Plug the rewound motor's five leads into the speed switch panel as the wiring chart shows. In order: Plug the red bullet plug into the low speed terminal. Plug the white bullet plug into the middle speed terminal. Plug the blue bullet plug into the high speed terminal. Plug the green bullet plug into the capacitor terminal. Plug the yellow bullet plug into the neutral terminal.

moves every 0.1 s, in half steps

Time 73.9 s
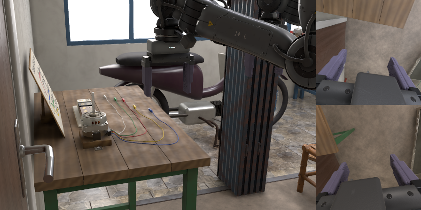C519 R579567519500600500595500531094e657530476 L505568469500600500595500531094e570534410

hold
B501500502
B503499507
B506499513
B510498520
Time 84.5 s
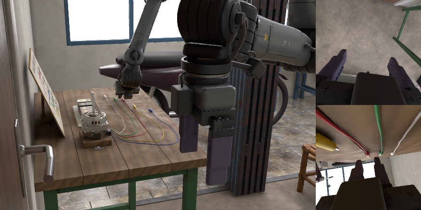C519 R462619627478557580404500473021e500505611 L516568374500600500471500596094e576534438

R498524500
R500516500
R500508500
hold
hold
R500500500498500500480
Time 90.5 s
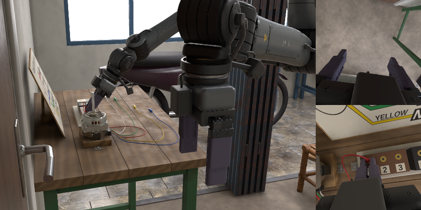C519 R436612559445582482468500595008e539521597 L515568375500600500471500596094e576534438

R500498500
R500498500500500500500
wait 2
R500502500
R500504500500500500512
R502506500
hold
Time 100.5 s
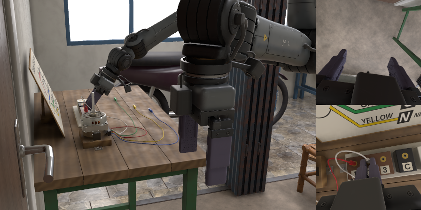C519 R434613568444581481468500595008e539521596 L515568375500600500471500596094e576534438

R502500500
R502498500
R500496500
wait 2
R500500500
R502506500500500500512
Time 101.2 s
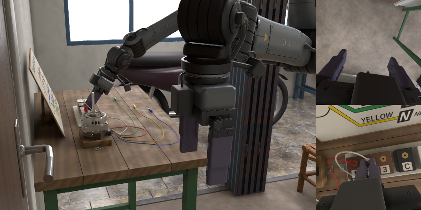C519 R434612568446582482468500595008e538522596 L516568375500600500471500596094e576534438

hold
hold
hold
R500498502
R508488504
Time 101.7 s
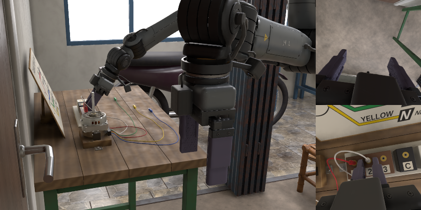C519 R434613568446582482468500595020e538522596 L516568375500600500471500596094e576534438

R520478509502498500500
R534468513512490494500
R545460519524480489507
R555460524537472483500
R561466528543466479500
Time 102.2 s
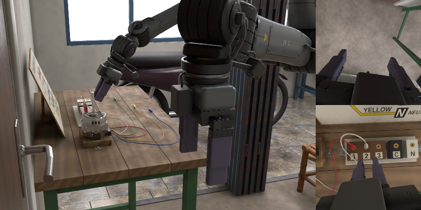C519 R444604572455589490455487588020e543514605 L515568375500600500471500596094e576534438

R563474526545464477500
R561480528547462477500e477458545
R561486528547462477500
R557492528547464477500
R559498526547464477500
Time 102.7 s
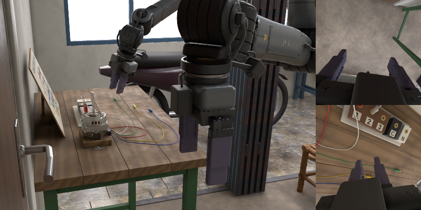C519 R461599580473594519424467556027e538503617 L515568375500600500471500596094e576534438

R557500526547462477500
R557504526547462477500
R557508526547464477500
R557512526545464477500
R557518526545464477500
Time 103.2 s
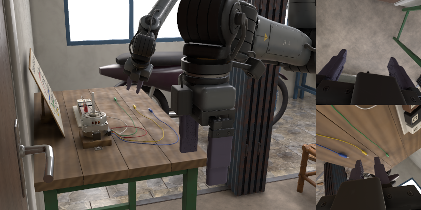C519 R477600587479584551405470510027e520497622 L516568375500600500471500596094e576534438

R557524526547464475500
R555528526547464475500
R549536520543466479500
R539540517537470481500
R526538511526478485500
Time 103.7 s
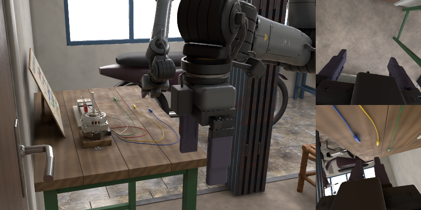C519 R489607593473563573404491472027e505507612 L516568375500600500471500596094e576534438

R516534506516488491500
R508520502506494496500
hold
hold
hold
